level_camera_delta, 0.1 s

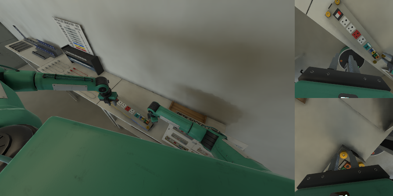R 47 799 324, 1 100 -1, 19 -1 -98, 32. L -256 621 376, 0 100 -1, 100 0 -4, 32. Base. Head 14 55. Camera 856, 0 82 57, 100 0 0

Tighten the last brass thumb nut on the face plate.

R500473497500500500540 L500500500500500500500 B500500500
